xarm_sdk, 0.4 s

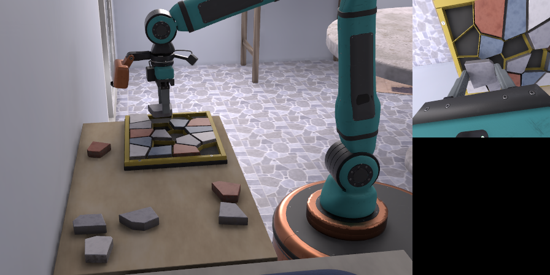R 642 68 877, -1 1 -100, -20 98 1, 58. Camera 549 1505 1423, -2 -91 -41, -100 2 -1
arm.set_servo_cartesian([642.3, 67.6, 877.2, 179.4, -0.2, -168.4])
arm.set_gripper_position(450)

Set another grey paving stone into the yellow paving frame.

arm.set_servo_cartesian([646.9, 37.9, 865.6, 180.0, 0.2, -173.6])
arm.set_gripper_position(422)
